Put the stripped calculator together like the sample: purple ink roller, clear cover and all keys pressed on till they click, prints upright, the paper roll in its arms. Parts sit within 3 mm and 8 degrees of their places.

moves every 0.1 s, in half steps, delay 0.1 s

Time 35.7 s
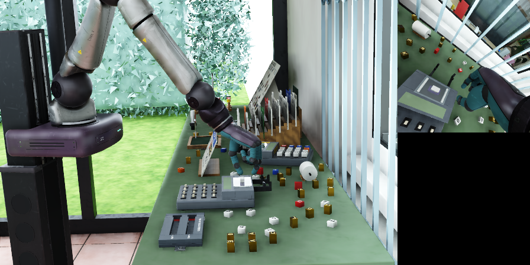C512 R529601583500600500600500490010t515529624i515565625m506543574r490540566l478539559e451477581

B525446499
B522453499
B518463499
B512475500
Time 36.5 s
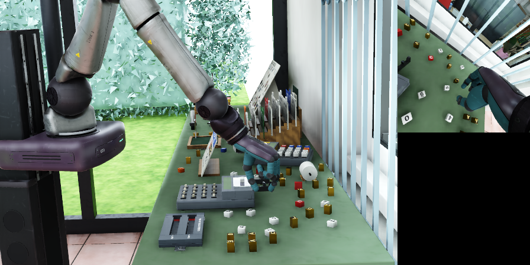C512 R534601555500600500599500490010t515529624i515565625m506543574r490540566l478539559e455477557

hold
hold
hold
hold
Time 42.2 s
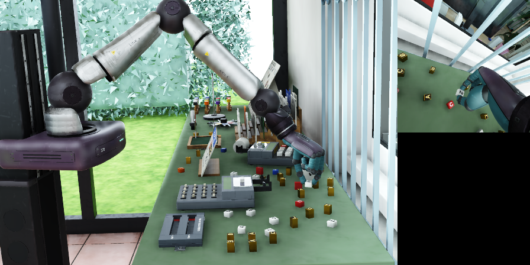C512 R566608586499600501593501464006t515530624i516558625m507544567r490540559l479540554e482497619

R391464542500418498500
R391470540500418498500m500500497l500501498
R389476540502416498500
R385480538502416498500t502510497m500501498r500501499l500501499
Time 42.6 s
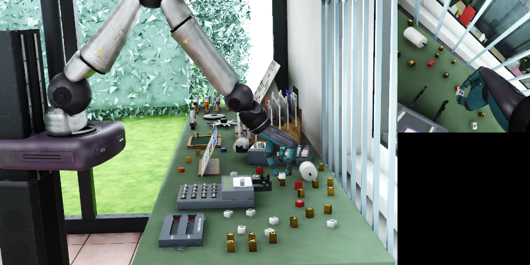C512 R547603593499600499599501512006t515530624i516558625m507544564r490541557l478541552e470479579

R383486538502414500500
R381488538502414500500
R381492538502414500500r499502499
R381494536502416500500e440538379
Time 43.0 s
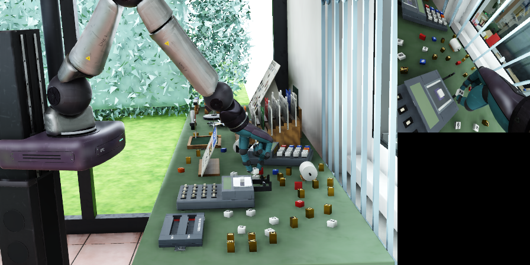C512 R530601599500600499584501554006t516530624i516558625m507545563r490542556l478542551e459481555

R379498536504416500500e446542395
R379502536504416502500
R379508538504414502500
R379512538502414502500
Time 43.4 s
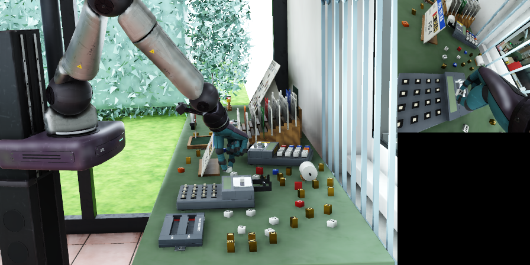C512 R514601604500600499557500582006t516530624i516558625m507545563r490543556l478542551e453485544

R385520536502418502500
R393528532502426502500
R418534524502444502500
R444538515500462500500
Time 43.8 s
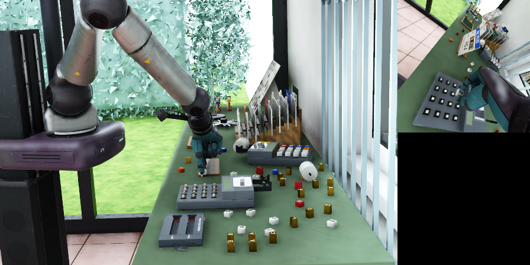C512 R496604609500600500517500599006t516530624i516558625m507545563r490543556l478542551e450491536

R470530507500480500500
hold
R494508502
hold
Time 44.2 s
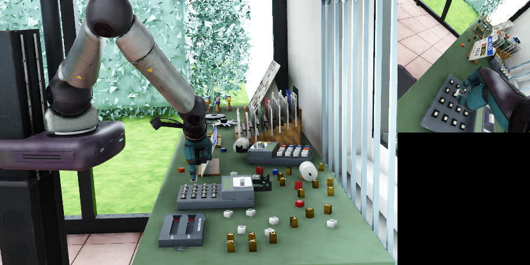C512 R491608611500600500505500600006t516530624i516558625m507545563r490543556l478542551e453495534

hold
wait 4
R500500502
hold
hold
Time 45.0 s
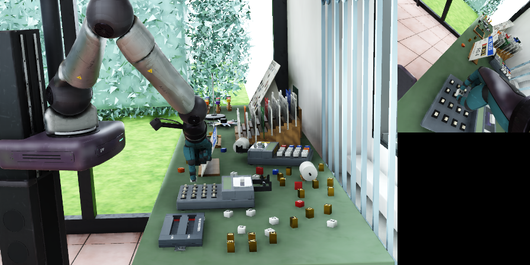C512 R491609611500600500505500600006t516530624i516558625m507545563r490543556l478542551e453496534

hold
R500510500500502500500
R500520500500504500500t502515496i502485494
R500528500i502484494
R500528500t502517495
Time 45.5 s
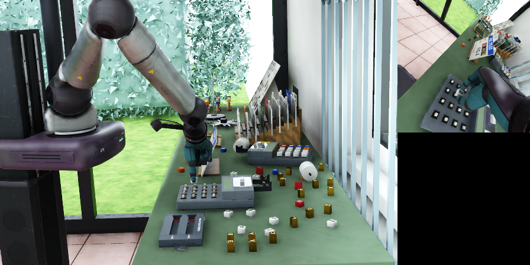C512 R492610611500600500506500600006t516530624i516558625m507545563r490543556l478542551e455497534

R498526500i503484494
R498524500
R498520500
R498518500
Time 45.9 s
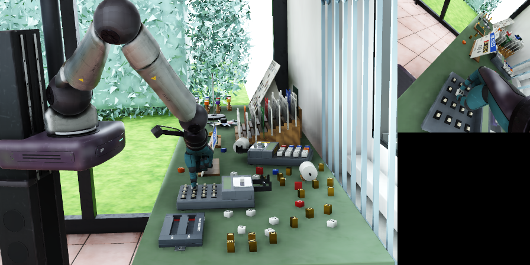C512 R492615611500600500506500600006t516531624i517558625m507545563r490543556l478542551e458500533

R498514500
hold
hold
hold
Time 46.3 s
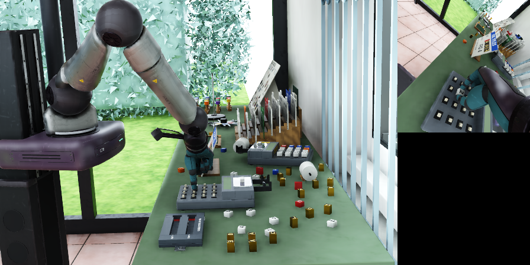C512 R492616611500600500507500600006t516531624i517558625m507545563r490543556l478542551e458501533

hold
R498500500
R498492500
R498490500
hold
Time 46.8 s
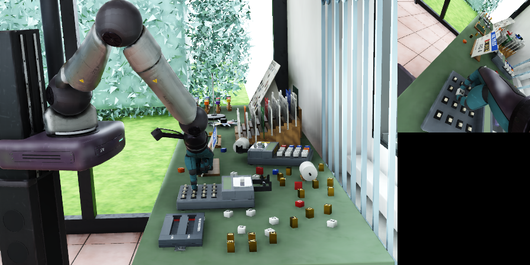C512 R492615611500600500506500600006t516531624i517558625m507545563r490543556l478542551e458500533

R498492500
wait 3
R498488500t501508498i501491497
R498484500t500500499i500499500
R498478500t500498500i500502500
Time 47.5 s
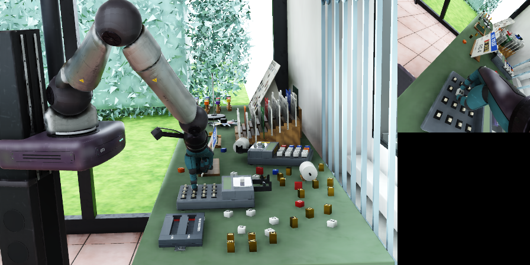C512 R492615611500600500507500600007t516530624i517559626m507545563r490543556l478542551e457500533

R498474502t500496500i500504500
R506466514500504500500t500490501i500513500m500500502r500499502l500499501
R517460532500510500500t499491501i499514500m500499507r501497503l501498505
R537462565500520500500i498511500m500498507r500498506l500499503
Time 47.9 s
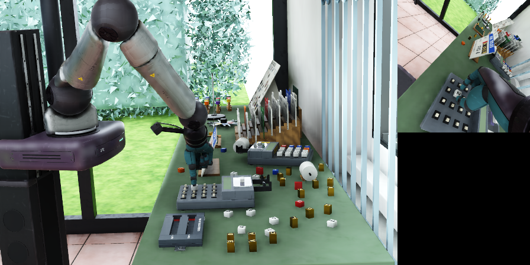C512 R492610612500600500507500600017t516524624i517567626m507545564r490542557l478542552e456496535

R556472595500528500500t499497500m500499507r500499504l501498505
R570488617500534500500m500500505l501499504
R575498630500538500500r500500502
R575506632500540500500r500500502l500500502
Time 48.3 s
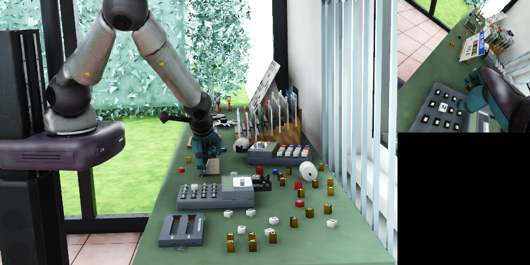C512 R499607623499600500519500598024t515520625i515574626m507543572r490540561l479539557e463492544

R575510634500540498500m500500501r500500502l500500502
R575516632500538498500r500500502
R575520630500538498500r500500502
R570528617500536498500r500500502
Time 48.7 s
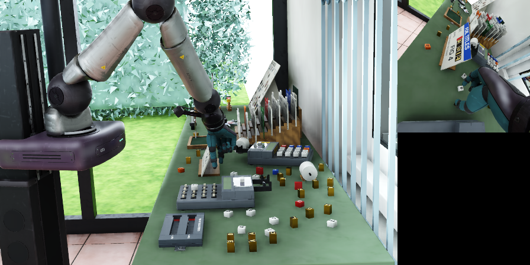C512 R511608644499600500539501592024t515519625i515574626m507544574r490540564l478539559e476489568

R560534601500530498500
R541536571500522498500
R523534542
R510524518
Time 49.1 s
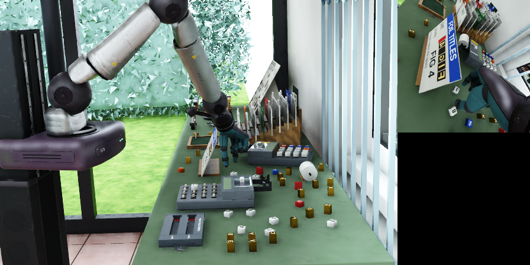C512 R521613661499600500554501584024t515519625i515574626m507544574r490540566l479539560e482490591

R502514506
R500504502500502498500
R498500500
hold
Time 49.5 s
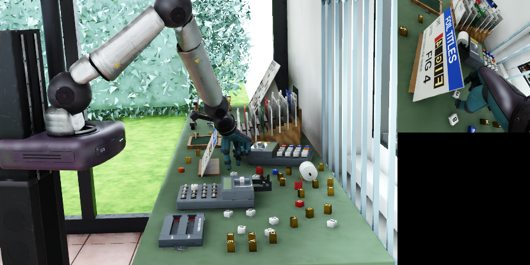C512 R523616663499600500556501583024t515519625i515574626m507544574r490540566l479539560e484493594

hold
R498512498t500505500i500494500
R498526498
R498536498t500505500i500494500
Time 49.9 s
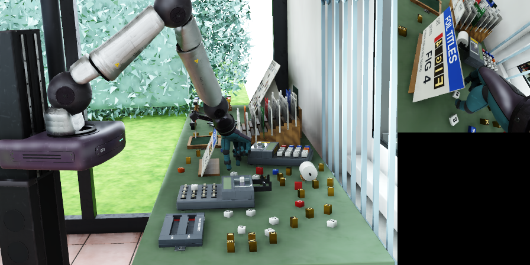C512 R523617663500600500557500582021t515522625i515572626m507544574r490540566l479539560e484494595

R498534498t500505500i500494500
R498522498t500504500i500494500
Rt499504500i500493500
R498504500t499505500i500493500
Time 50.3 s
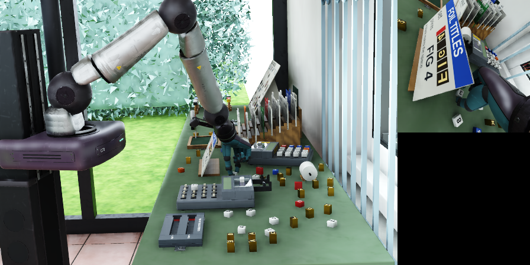C512 R523622663500600500557501582013t515527625i515565626m507544574r490540566l479539560e487497595

Rt500505500i501493500
Rt500505500i501493500
Rt501504499i501495498
Rt501508497i501491496m500500498r500500498l500500498
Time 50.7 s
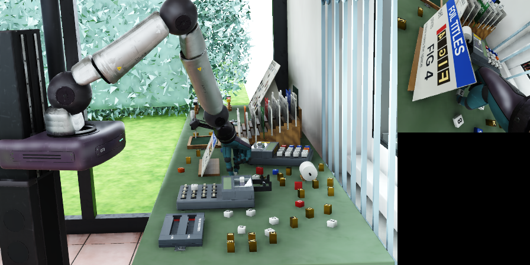C512 R523623663500600500557500582007t515530625i516559627m507544574r490540566l479539560e487497595

Rt501513496i502488495m500500497r500500497l501500497
Rm500500497
Rm500500497r500500497l501501497
R498494498m500500497r500500497
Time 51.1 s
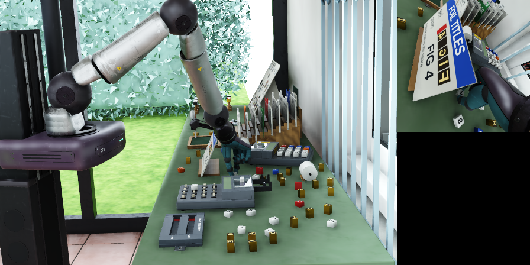C512 R523623663500600500557500582006t515530624i516558625m507544571r490540563l479539557e487498595

R498482498i502488496m500500497l500500498
R496460496502498500500m500500497r500500497l500500498
R492424488502490500500
R486392478502478500500t502512496m500500497r500501497l500501498
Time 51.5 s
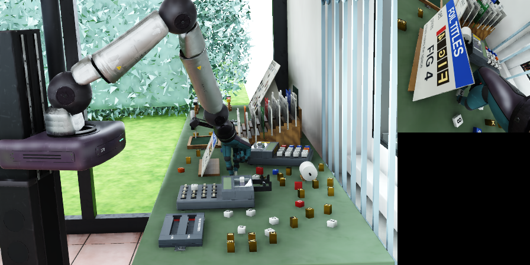C512 R523620663500600500557500582006t515530624i516558626m507544567r490540559l479540554e485494593

R475384457500458500500
R465394437500438500500t502512497m500500497l500501498e455472367
R458420423500424500500e467504353
R456444417500416500500m500501498r500501499
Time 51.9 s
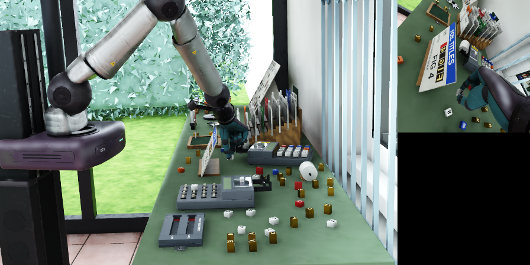C512 R519603657500600500537500593006t515530624i516558626m507544564r490541557l478541552e478488576

R454466415502414500500
R454480415502412500500
R454490413502414500500r499501499l500501499
R452496413500414500500
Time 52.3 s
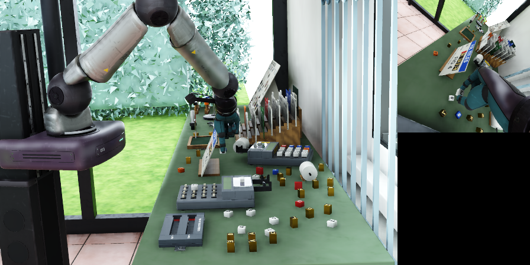C512 R513598644500600500493500600006t515530624i516558626m507545563r490542556l478541552e475494558

R452502413500414502500
R452506415500412502500
R452510415500412502500
R454512415500412502500
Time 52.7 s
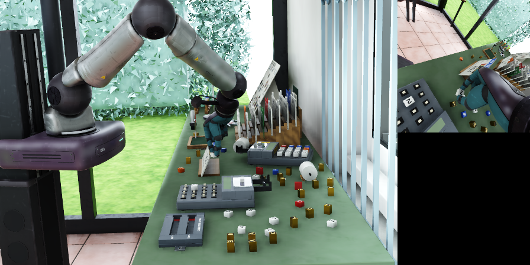C512 R506598633500600500455500589006t515530624i516558626m507545563r490543556l478542551e475499552

R452514415500414502500
R452516415500414502500
R452520413500414500500
R454524415500414500500
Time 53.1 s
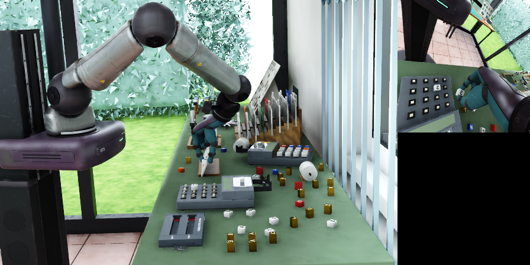C512 R499600620500600500420500560006t515530624i516558626m507545563r490543556l478542551e475503549

R456528421498418502500
R459534431498428502500
R469536447498446502500
R479536466500464500500
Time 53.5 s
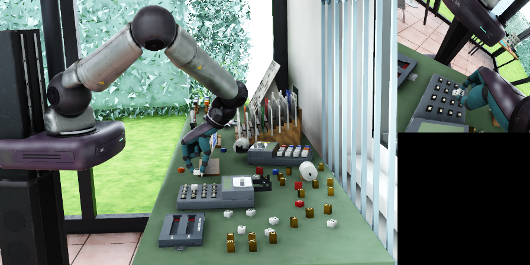C512 R493604607500600500402500520006t515530624i516558626m507545563r490543556l478542551e475504547

R488526482
R494516492
hold
hold
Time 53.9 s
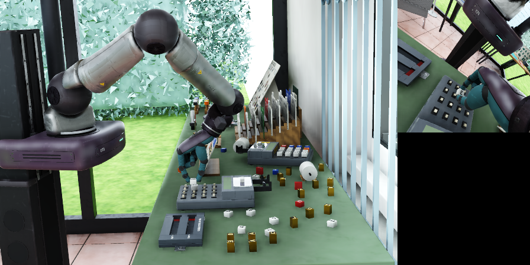C512 R490608603500600500400500505006t515530624i516558626m507545563r490543556l478542551e476506547

hold
hold
R498510500498502500500t503517495i503484494
R500522500498504500500t503518494i503483494
R500528500
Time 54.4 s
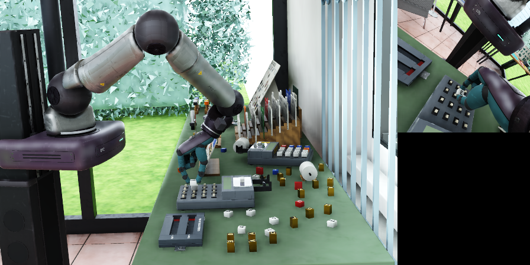C512 R490610603500600500400500505006t516531624i517558626m507545563r490543556l478542551e477507548

R500528500
R498526500
R498522500
R498522498
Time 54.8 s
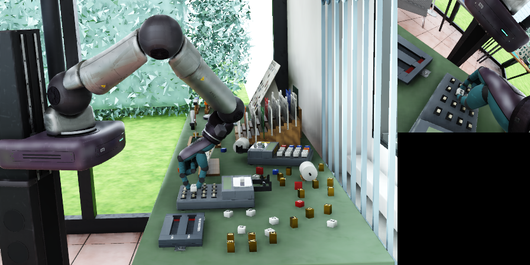C512 R491614603500600499400500506005t516532624i517559626m507545563r490543556l478542551e478509548

R498518498
R498514498
hold
R498502498
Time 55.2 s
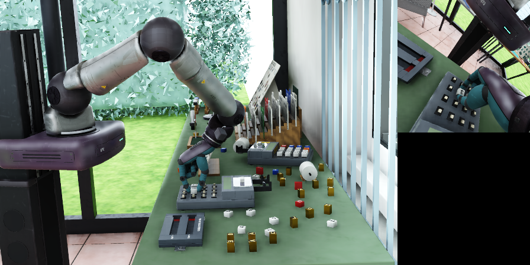C512 R491616603500600499400500506005t515532624i517559626m507545563r490543556l478542551e479511548

R498492498
hold
R496492498
hold
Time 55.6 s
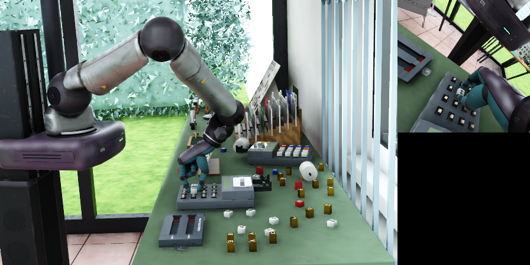C512 R491615603500600499400500506005t515531624i517559626m507545563r490543556l478542551e479510548

hold
Rt504517495i502482493
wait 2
R498490498t502509498i500491497
R498484498t499500500i500501500
R498478498t500498500i500502500
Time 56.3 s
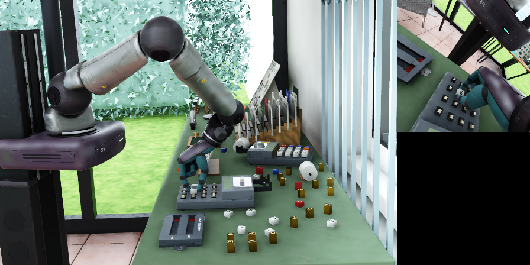C512 R490614603500600499400500506007t515530625i517559626m507545563r490543556l478542551e479510548

R500472498500502500500t500496500i500504500
R510464490500508500500t500490500i499512500m500499503r500499502l500499501
R526456479500516500500t500490500i499515500m500499507r501497503l501498505
R559460455502534500500t500493500i499511500m500498507r500498506l500499503
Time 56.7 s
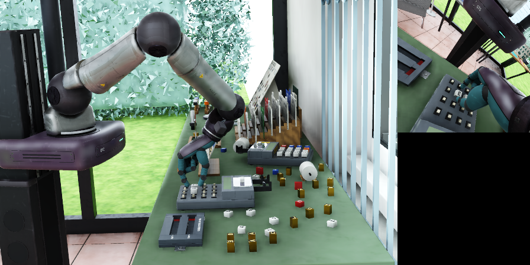C512 R492609602500600499400500509020t515522625i516570626m507544566r490541557l478541552e476507547

R587470434502550500500i499505499m499500506r500499504l501498505
R610484416500562500500m499500505r500500503l500500503
R620494406500568500500r500500502e489536464
R622504404500570500500r500500502l500500502e497546468
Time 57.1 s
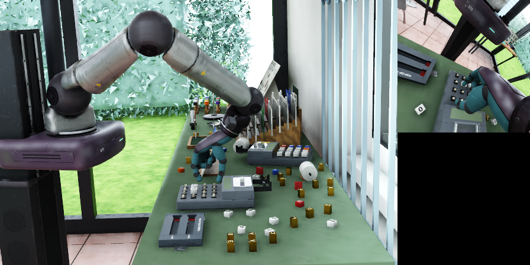C512 R507606591499600500407499537025t515519625i515575625m506543573r490540562l478540557e473508542

R620514406500568498500r500500502e507556474
R604532418500560498500r500500502
R583550436498546498500r500500502l501500501
R551556459498530498500r500500502
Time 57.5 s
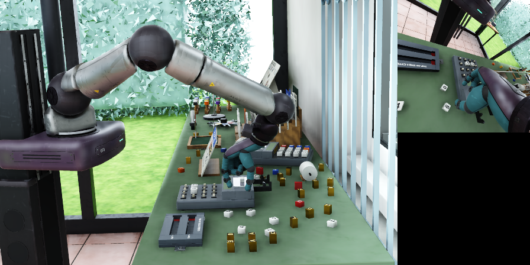C512 R523608579499600501423499564025t515519625i515575625m506543574r490540564l478540558e473514539

R526550479
R508532492l500499501
hold
hold
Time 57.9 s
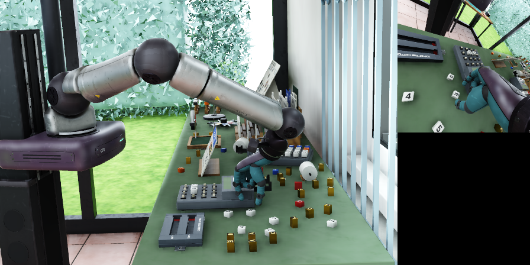C512 R528616575500600500429500571025t515519625i515575625m506543574r490540566l479539560e476522538

R500500500500500500500
hold
hold
hold
